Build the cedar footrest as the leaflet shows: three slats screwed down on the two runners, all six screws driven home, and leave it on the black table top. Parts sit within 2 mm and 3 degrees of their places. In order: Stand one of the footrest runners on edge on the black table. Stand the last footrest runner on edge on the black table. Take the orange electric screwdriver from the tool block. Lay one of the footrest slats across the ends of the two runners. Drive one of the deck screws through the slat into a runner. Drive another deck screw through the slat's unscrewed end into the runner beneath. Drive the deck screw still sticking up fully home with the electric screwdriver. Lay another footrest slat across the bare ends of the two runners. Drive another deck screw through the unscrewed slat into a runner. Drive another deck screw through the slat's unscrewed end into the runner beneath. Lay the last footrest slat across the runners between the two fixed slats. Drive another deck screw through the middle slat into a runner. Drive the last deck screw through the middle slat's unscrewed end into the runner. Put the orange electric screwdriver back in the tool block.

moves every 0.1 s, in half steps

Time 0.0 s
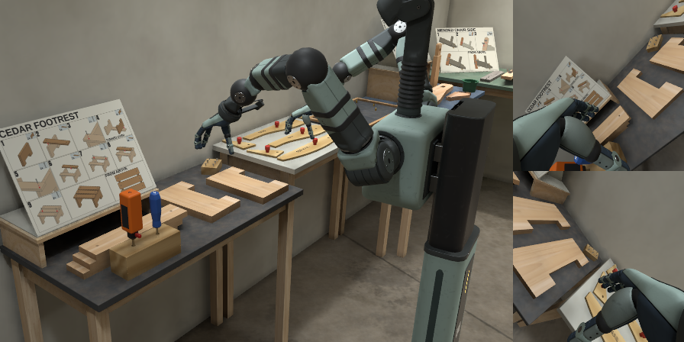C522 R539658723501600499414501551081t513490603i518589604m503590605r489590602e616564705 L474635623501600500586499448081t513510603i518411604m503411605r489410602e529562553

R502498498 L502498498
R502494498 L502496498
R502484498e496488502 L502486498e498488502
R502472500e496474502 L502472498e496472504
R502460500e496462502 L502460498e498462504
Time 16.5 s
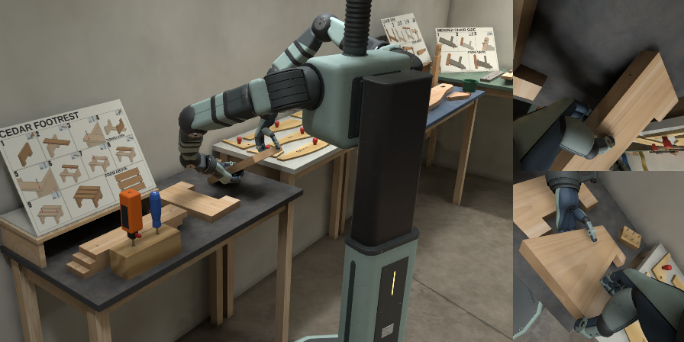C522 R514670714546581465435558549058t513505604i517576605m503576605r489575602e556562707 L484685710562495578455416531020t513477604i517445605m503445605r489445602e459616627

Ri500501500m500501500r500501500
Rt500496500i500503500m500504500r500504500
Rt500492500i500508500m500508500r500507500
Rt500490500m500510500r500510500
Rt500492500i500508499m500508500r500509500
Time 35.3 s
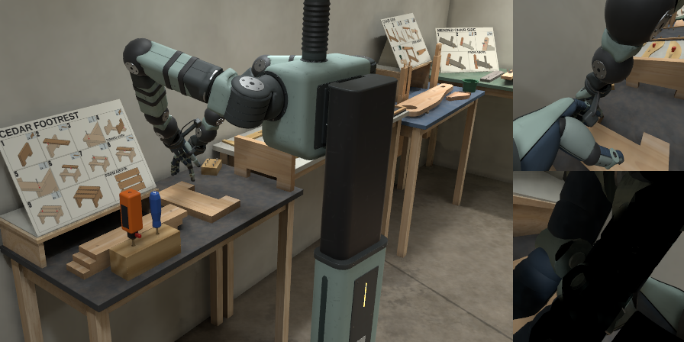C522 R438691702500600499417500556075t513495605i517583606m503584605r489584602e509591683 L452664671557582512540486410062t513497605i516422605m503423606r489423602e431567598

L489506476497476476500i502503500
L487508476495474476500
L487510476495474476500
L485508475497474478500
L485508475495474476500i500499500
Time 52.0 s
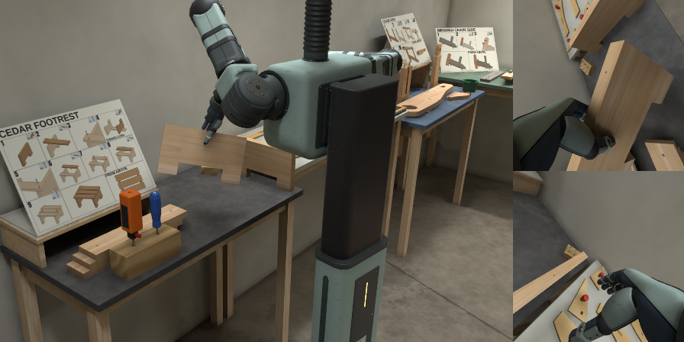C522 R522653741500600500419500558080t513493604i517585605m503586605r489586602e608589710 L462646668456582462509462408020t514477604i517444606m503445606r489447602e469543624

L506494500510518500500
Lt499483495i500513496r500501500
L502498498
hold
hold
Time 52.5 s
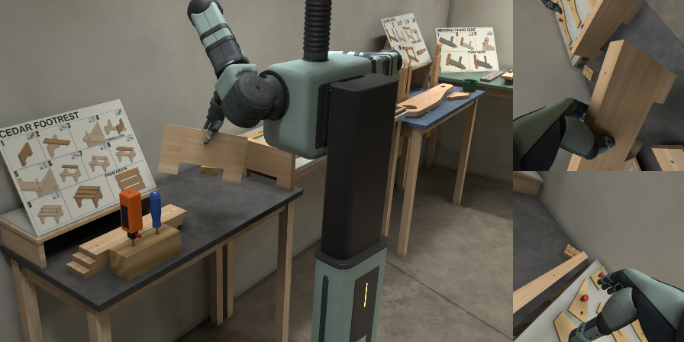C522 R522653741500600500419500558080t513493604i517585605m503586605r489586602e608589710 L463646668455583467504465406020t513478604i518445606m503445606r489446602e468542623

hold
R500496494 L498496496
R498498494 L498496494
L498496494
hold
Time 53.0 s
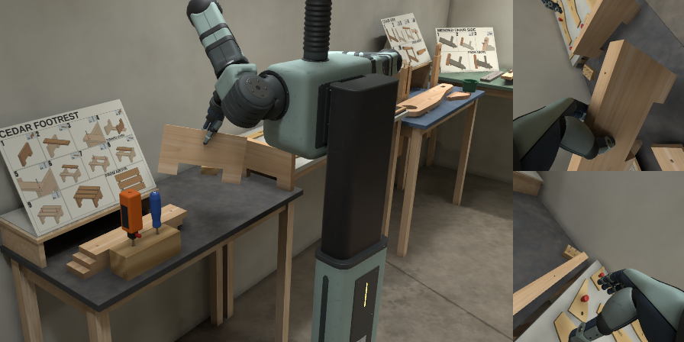C522 R522653741500600500419500558080t513493604i517585605m503586605r489586602e607589710 L462646668455583467504465406020t513478604i518445606m503445606r489447602e467542622

hold
hold
L506496500508514502500
L510496502514528502500
L510498500516532503500
L508502500516534501500
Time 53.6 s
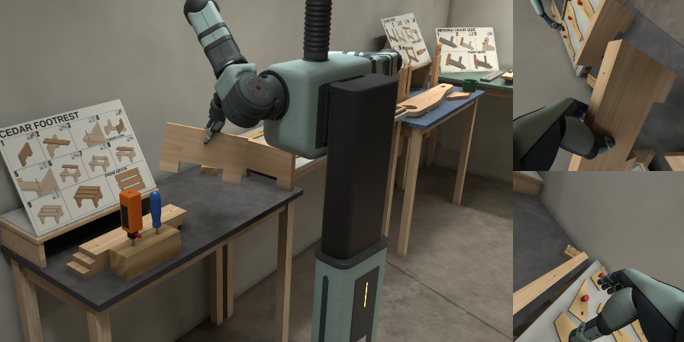C522 R522653741500600500419500558080t513493604i517585605m503586605r489586602e607589710 L464646669449584482488473404020t513478604i518445606m503445606r489447602e465541620

L508506500516534499500
L508512500516532499500e449522480
L506518500516532497500e441532478
L504524500516532495500
L504526498514534494500
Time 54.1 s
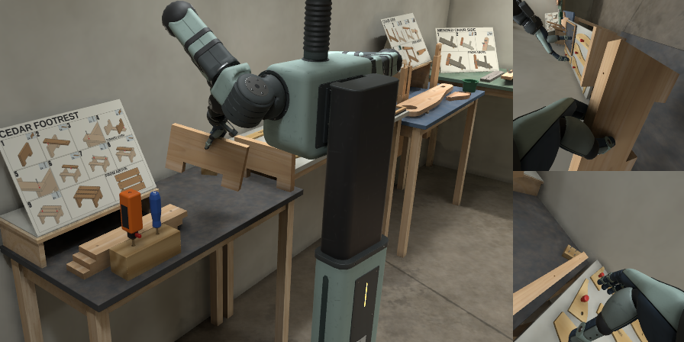C522 R522653741500600500419500558080t513493604i517585605m503586605r489586602e607589710 L465651671451586512458488410020t513478604i518445606m503445606r489446602e451547614

L504532496514532494500
L504544500512528494500
L506554502510522496500r501503499
L508554506506512498500
L508548506
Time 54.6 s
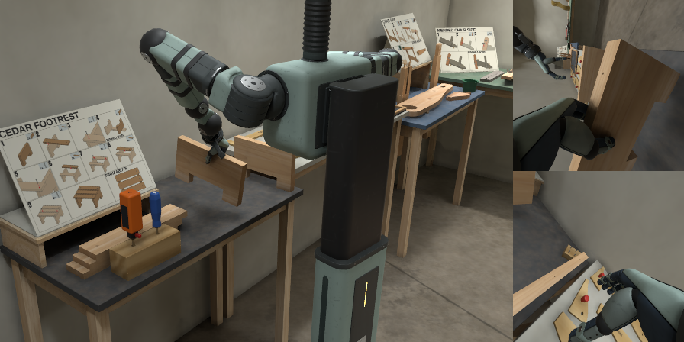C522 R522653741500600500419500558080t513493604i517585605m503586605r489586602e608589710 L467664673459586530439499421020t513478604i518445605m503446606r489447602e439564611

L508528502
L504506496
R500496494
hold
hold
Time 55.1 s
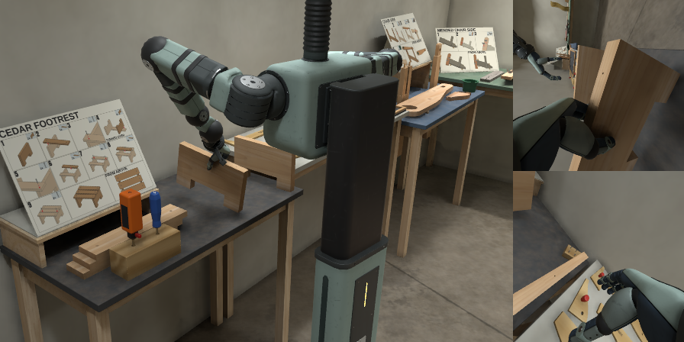C522 R522653740500600500419500558080t513493604i517585605m503586605r489586602e608589710 L468668674460586530439499421020t513478604i518445605m503446606r490447602e439568613

hold
L500496500
L502494500
hold
hold
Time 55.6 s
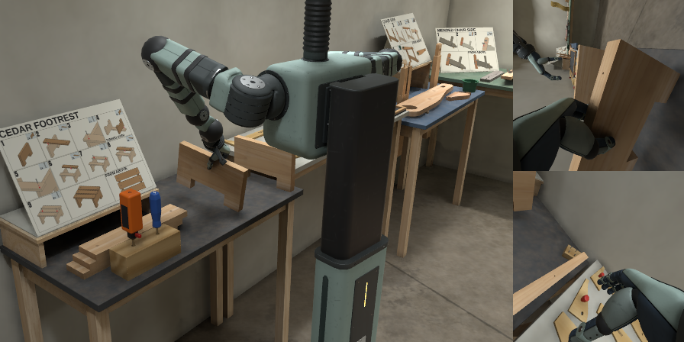C522 R522653741500600500419500558080t513493604i517585605m503586605r489586602e608589710 L468668674460586530439499421020t513478604i518445605m503446606r490447602e439567613

hold
L500502496498502498500t500484495i500511496r500502500
L500508498496504496500t499486496i500510497m500504498e494512496
L502514498494506492500
L504518498490506490500t499487496i499509497m500503498
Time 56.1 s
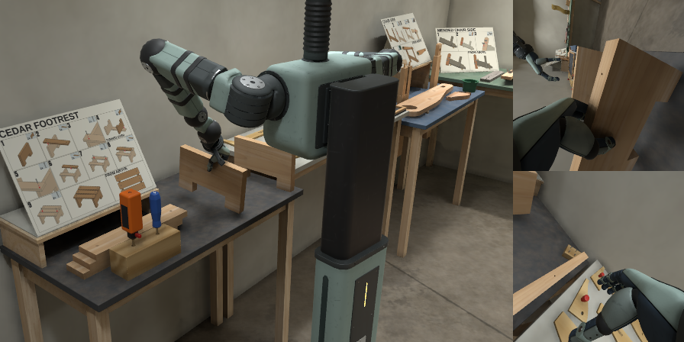C522 R522653741500600500419500558080t513493604i517585605m503586605r489586602e608589710 L468670674464589529437499423020t513478604i519445605m503446605r489447603e438569612

L504520498488506490500i499508498m500503499
L504520498490506490500t499488497
L504514496492506494500t500487497
L502508496496504496500t500488497
L500500498498502498500
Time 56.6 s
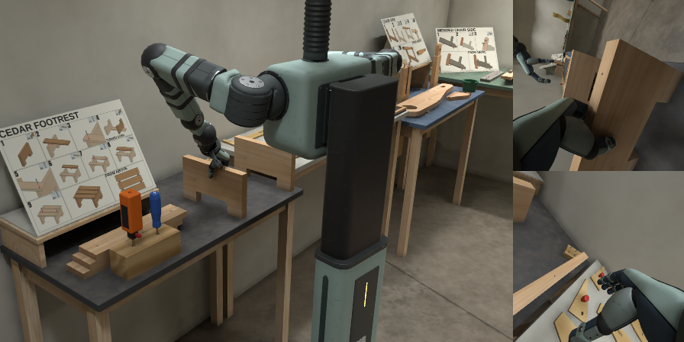C522 R522653741500600500419500558080t513493604i517585605m503586605r489586602e608589710 L469676674472593523433498426021t513479604i519445606m503446606r489447603e438572614

L500498496r500503499
hold
hold
L498492496502500498500
L494490494
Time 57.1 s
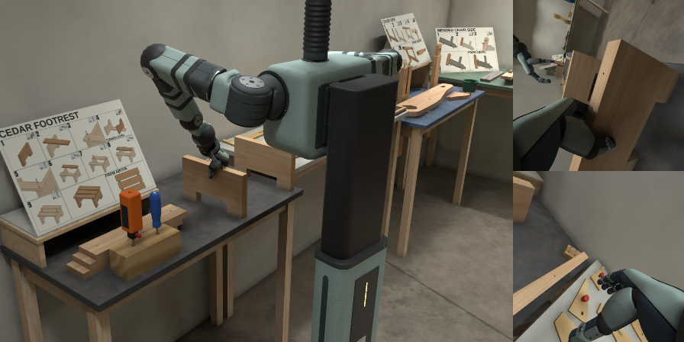C522 R522653741500600500419500558080t513493604i517585605m503586605r489586602e608589710 L469676674473594523432498426021t513479604i518445606m503446605r489447602e438572613

L494490496
hold
hold
hold
L502498496
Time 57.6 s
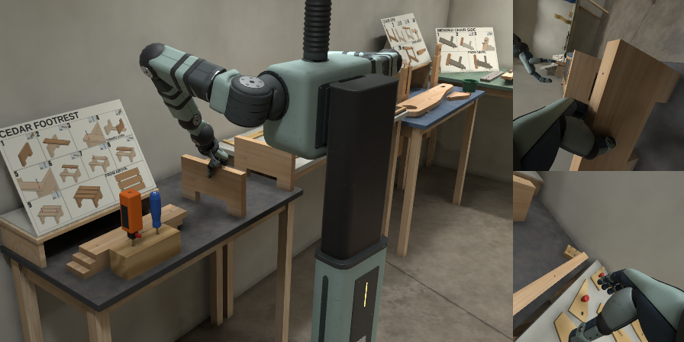C522 R522653741500600500419500558080t513493604i517585605m503586605r489586602e608589710 L468675674473594523432498426021t513479605i518445606m503446605r489447602e437572613

L500500496
L500502496
hold
L500498498
L500498498
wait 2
L500494496
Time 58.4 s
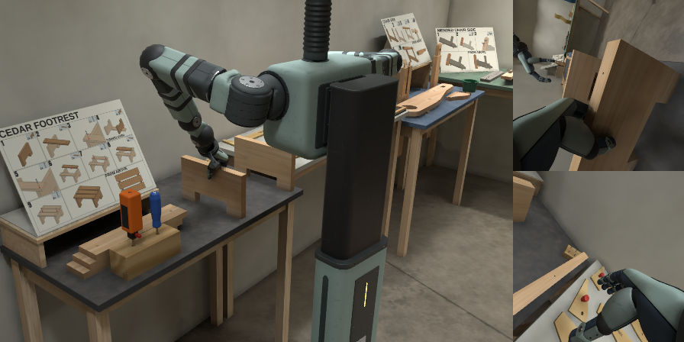C522 R522653741500600500419500558080t513493604i517585605m503586605r489586602e608589710 L468676674473594523432499426021t513479604i518445606m503446605r489447602e437573613

L500490496500502500500
hold
hold
Lm500502499
hold
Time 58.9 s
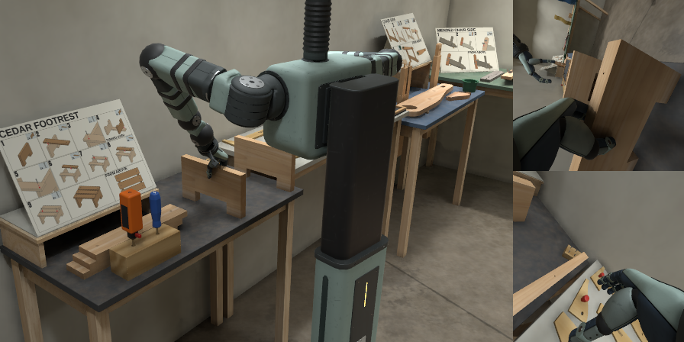C522 R522653741500600500419500558080t513493604i517585605m503586605r489586602e608589710 L468675674473594523432498427021t513479605i518445606m503446605r489447602e437572613

L500498496
L500500496
L500500496
L502500498
hold
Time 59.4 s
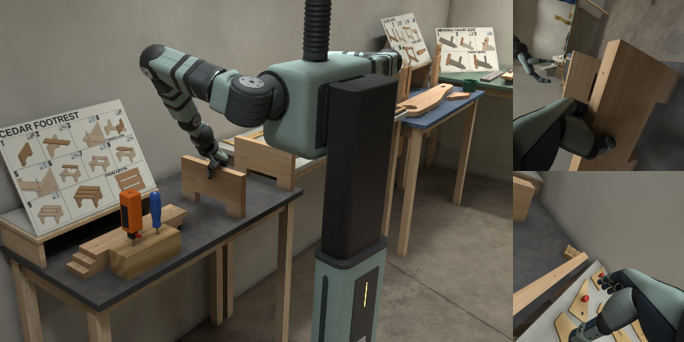C522 R522653741500600500419500558080t513493604i517585605m503586605r489586602e608589710 L468676674473594523432499427021t513479604i518445606m503446605r489447602e437573613

L500498496
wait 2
L500500496t500491498i499506498m500501500
Lt500497499i500502499r500501500
Lt500501500i500499500m500499500r500499500
hold
Lt500501500i500499500m500499500r500499500
Li500499500m500499500r500499500
Lt500503500i500497500m500497500r500497500
L500500498t500506500i500493500m500493500r500492500
Lt500508500i500491500m500490500r500488500
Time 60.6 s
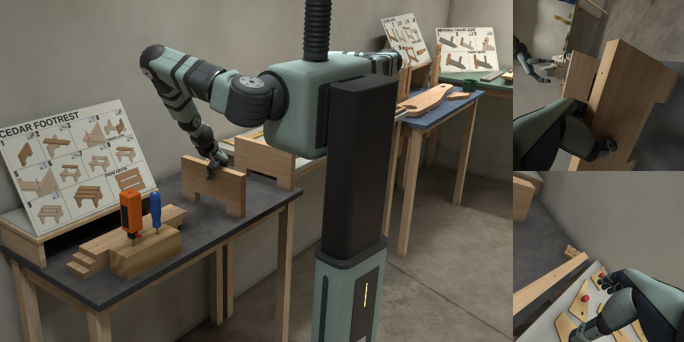C522 R522653740500600500419500558080t513493604i517585605m503586605r489586602e607589710 L468676674473594523432498427033t513484605i518439606m503440606r489441603e437573613

Lt500509500i499490500m500489500r500487500
Lt500506500
Lt500503500
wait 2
L500496496
L504484492
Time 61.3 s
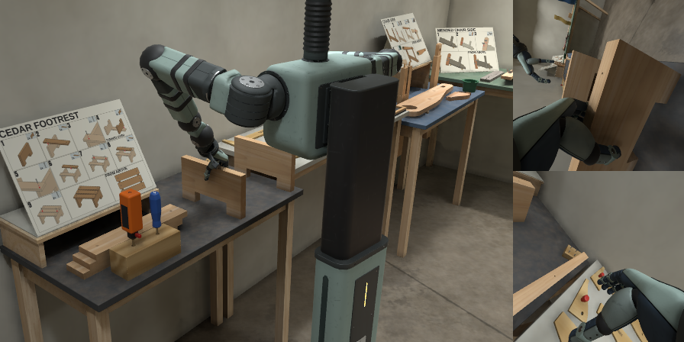C522 R522653741500600500419500558080t513493604i517585605m503586605r489586602e608589710 L468676674473594523432498427049t513491605i517431606m503430606r489430603e437573613

L508466488
L514448486
L519436483
L517444483
L510464488
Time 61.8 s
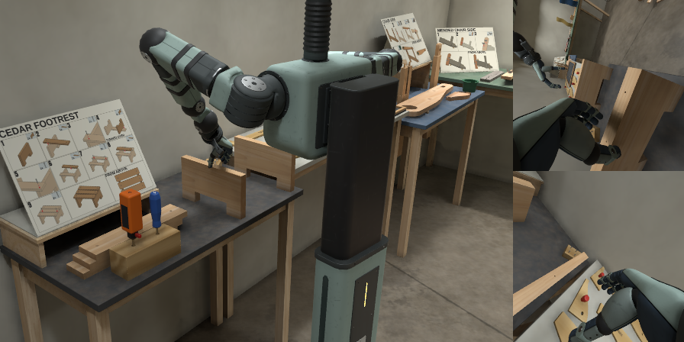C522 R522653740500600500419500558080t513493604i517585605m503586605r489586602e608589710 L472663670473594523432498427049t513491605i517430606m503430606r489430603e439561609

L504482494
hold
hold
hold
L488494490498492498500t500501500i500498500m500498500r500499500
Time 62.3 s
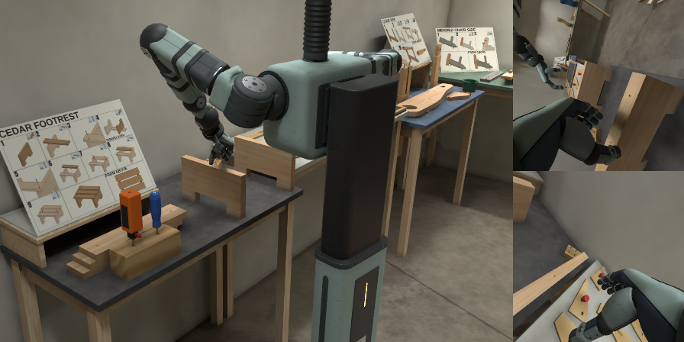C522 R522653741500600500419500558080t513493604i517585605m503586605r489586602e607589710 L472661670473594523432498427049t513491605i517430606m503430606r489430603e439559609

L475490481496484496500t500504500i500495500m500495500r500495500e487494476
L459484471496474494500t500508500i500492500m500492500r500492500
L447480464494468492500t500510500i500490500m500490500r500490499
L441478462492464492500t500511500i500489500m500489500r500489499
L441478462492464492500t500511499i500492500m500489500r501491500
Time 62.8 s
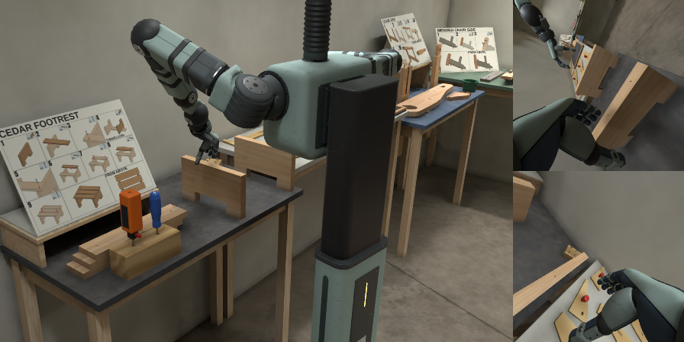C522 R522653740500600500419500558080t513493604i517585605m503586605r489586602e607589710 L460657662475596511452498412072t513502605i518418606m503419606r489419602e436554598

L443478464492464494500t500508498i500493498m500492499r501494500
L441480462492464494500r500495500
L441480462492464492500i500497499
L441480462494464492500t500501500
L441478462494464494500
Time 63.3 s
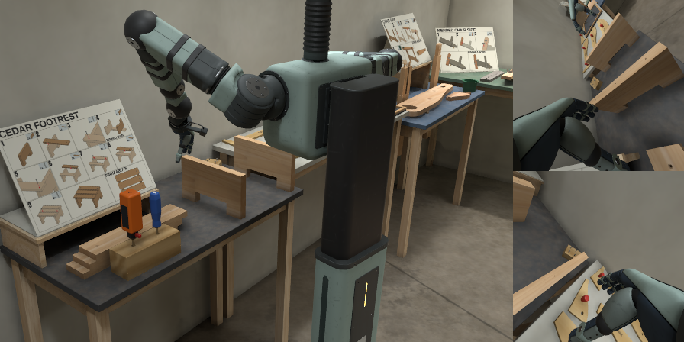C522 R522653741500600500419500558080t513493604i517585605m503586605r489586602e608589710 L445652652481598497485494401081t513510603i518411604m503411605r489410602e435548586

L441478462494464494500
L441478462496462494500e499492458
L443480462496462494500
L441480462496462494500
L443478464498464494500
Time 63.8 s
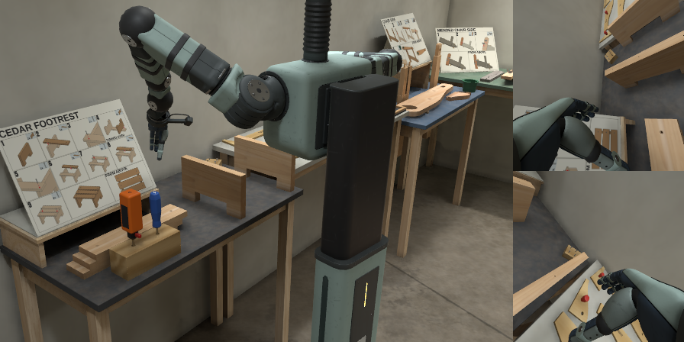C522 R522653740500600500419500558080t513493604i517585605m503586605r489586602e608590710 L429646642490599487520489403081t513510603i518411604m503411605r489410602e435545575

L443478462498464494500
L443480462496464496500
L445482462496464496500
L447486460496464494500
L451492456498462496500
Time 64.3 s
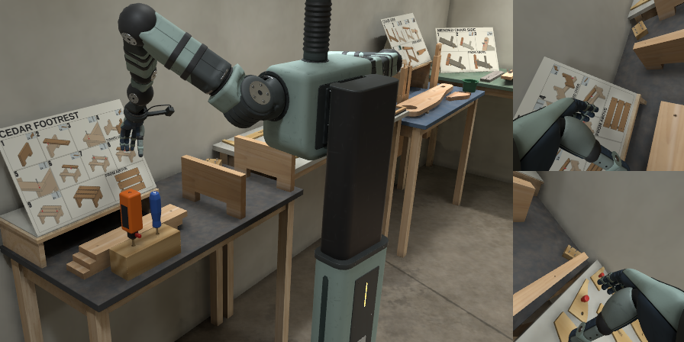C522 R522653740500600500419500558080t513493604i517585605m503586605r489586602e607590710 L414641632501598482551484415081t513510603i518411604m503411605r489410602e437543568

L456498454498462496500
L462508453498462496500
L466516451498462498500
L470522449500464498500e488518486
L474528447500464498500e486522486
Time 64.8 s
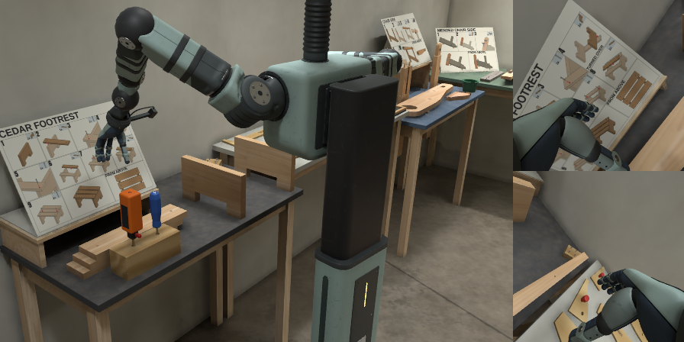C522 R522653740500600500419500558080t513493604i517585605m503586605r489586602e607590710 L403644619511598484577481439081t513510603i518411604m503411605r489410602e435545563

L476530445500462500500e488520490
L478530445498462502500e488520494
L478532445500462500500e488520494
L478532445500464502500e490518494
L478530445500464502500e490522494
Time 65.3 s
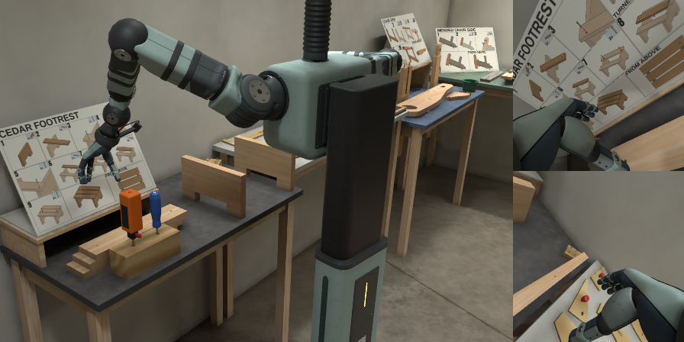C522 R522653740500600500419500558080t513493604i517585605m503586605r489586602e607589710 L397653605516598488594481471081t513510603i518411604m503411605r489410602e432550560

L476530445500462502500
L476532443500462504500
L478532445500462504500
L480530445500464504500
L478530445500464504500
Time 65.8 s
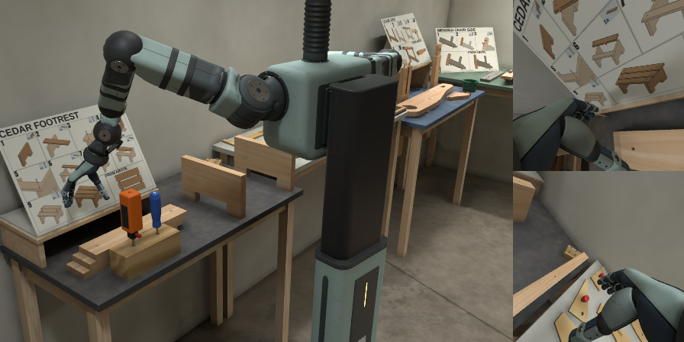C522 R522652740500600500419500558080t513493604i517585605m503586605r489586602e607590710 L390662590517598494598484506081t513510603i518411604m503411605r489410602e430557558

L478532445500464506500
L478532445500462506500
L478530445500462506500
L480530447500464508500
L480530447500466510500
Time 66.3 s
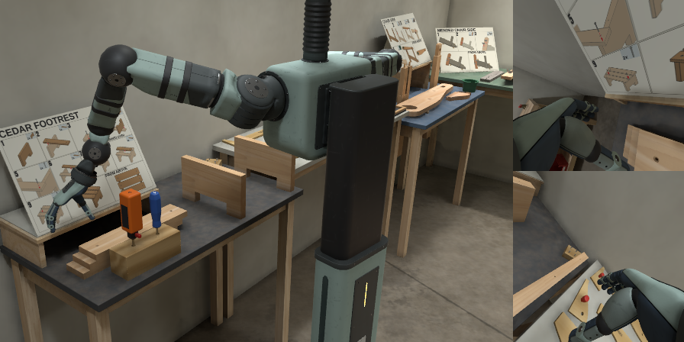C522 R522652740500600500419500558080t513493604i517585605m503586605r489586602e607590710 L383671575512599499591489541081t513510603i518411604m503411605r489410602e427564558

L480530447500464510500
L480532445498464510500
L480530445498464508500
L478530447500464508500
L480530449500466510500
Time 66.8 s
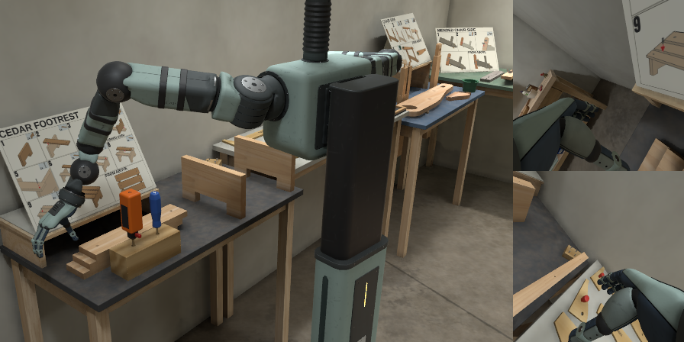C522 R522652740500600500419500558080t513493604i517585605m503586605r489586602e607590710 L377680561504600501572497569081t513510603i518411604m503411605r489410602e424574560

L485522461500474508500
L491514474500482506500
L496506486
L502500496498498500500
hold
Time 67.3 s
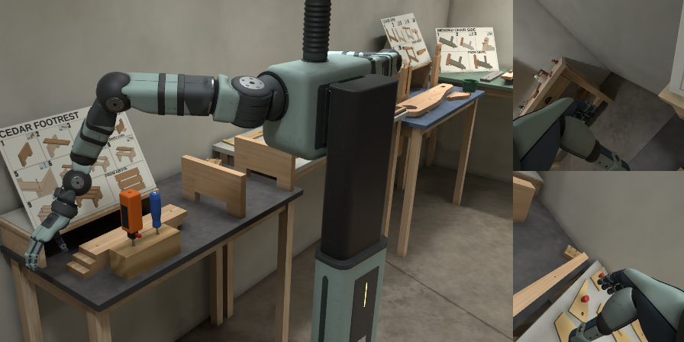C522 R522652740500600500419500558080t513493604i517585605m503586605r489586602e607590710 L374684555500600500561500579081t513510603i518411604m503411605r489410602e423579561

hold
L502516502
L502536504
L502548504
L502554502
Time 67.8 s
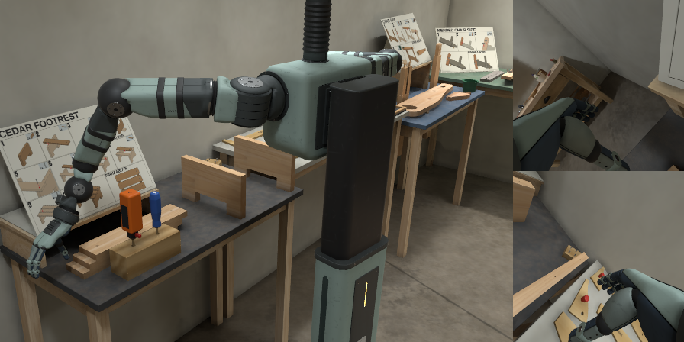C522 R522652740500600500419500558080t513493604i517585605m503586605r489586602e607590710 L374691556500600500561500579081t513510603i518411604m503411605r489410602e423585565

L504554502
L508548504
L514528512
L519510525
L523500529
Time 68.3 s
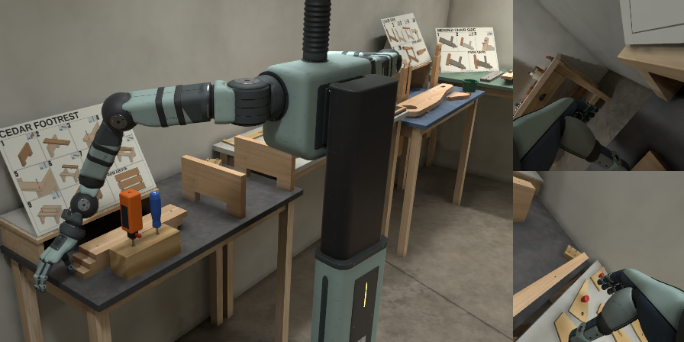C522 R522652740500600500419500558080t513493604i517585605m503586605r489586602e607590710 L376701558500600499561500580081t513508604i518411604m503411605r489410602e423593571

L527500533502500500500t500503499
L527498533t500505498
L527498533
L527498533t500506498
L527498533t500506498
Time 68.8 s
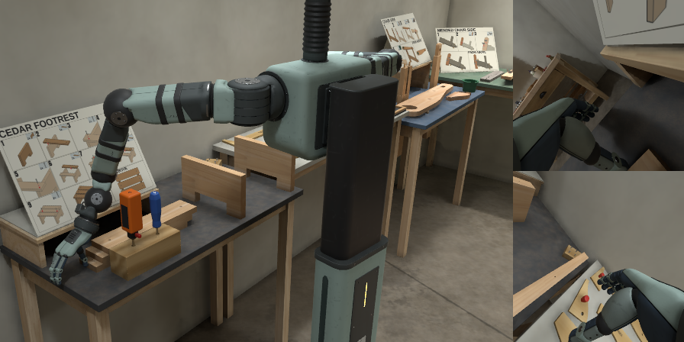C522 R522652740500600500419500558080t513493604i517585605m503586605r489586602e607590710 L383701567500600500561500580081t513508604i518411604m503411605r489410602e423592575

L525498531t500506498
L527498531
L527498531
L527498533t501505498
L525498531
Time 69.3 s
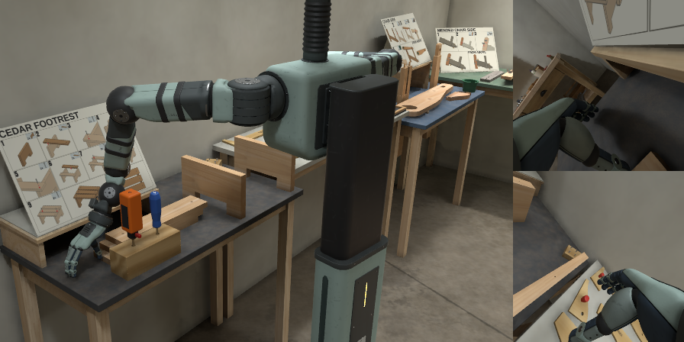C522 R522652740500600500419500558080t513493604i517585605m503586605r489586602e608590710 L389701575500600500561500579081t513510603i518411604m503411605r489410602e423592580

L525500529
L519500523e502508508
L514498512t499502499e502504506
Re498506502 L502496498t498501499e502500504
L494492490t498501499e498496492
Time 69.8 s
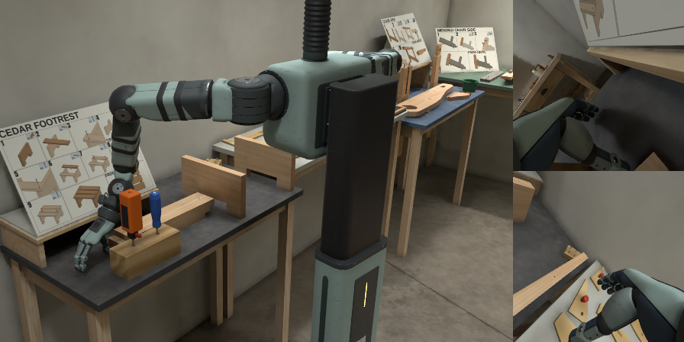C522 R522652740500600500419500558080t513493604i517585605m503586605r489586602e608590710 L393701581500600500561500580081t514512602i518411604m503411605r489410602e424592583

L494472488t501500500e497478484
L494450490t500499501e495460480
L494438490
L498436492t501499501
L500448496t501499501
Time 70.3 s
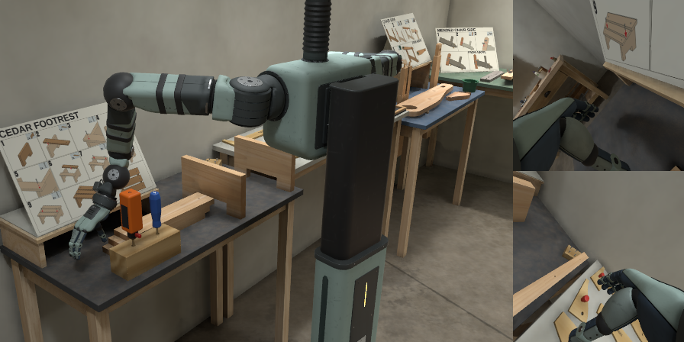C522 R522652740500600500419500558080t513493604i517585605m503586605r489586602e608590710 L392688579500600500561500579081t513511603i518411604m503411605r489410602e423582576

L500468496
L500484498t499499500
L500494498
Lt499500500
hold
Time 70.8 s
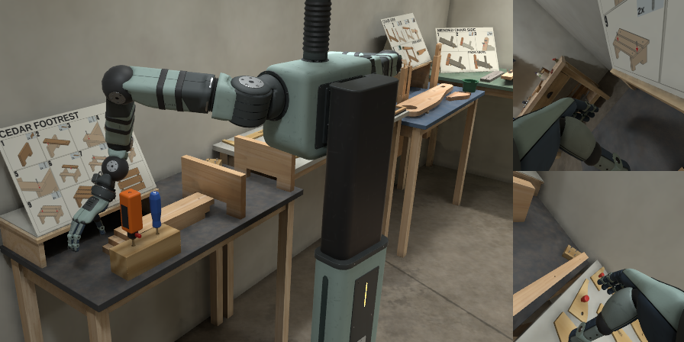C522 R522653740500600500419500558080t513493604i517585605m503586605r489586602e608590710 L392684578500600500561500579081t513510603i518411604m503411605r489410602e423578574

hold
hold
L492486510
L479470521
L465452535
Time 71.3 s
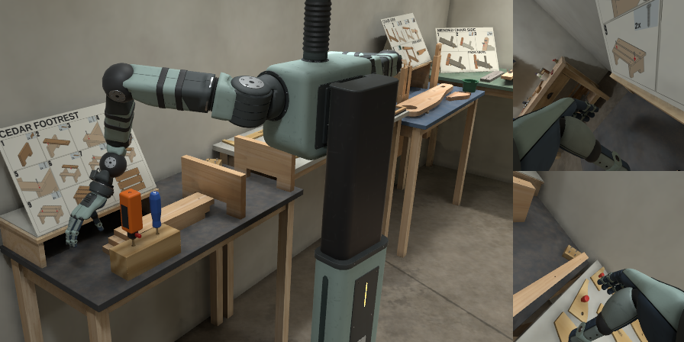C522 R522652740500600500419500558080t513493604i517585605m503586605r489586602e608590710 L389681581500600500561500579081t513511603i518411604m503411605r489410602e423577576

L454440544
L456438545
L467442535
L490454510
L515468482
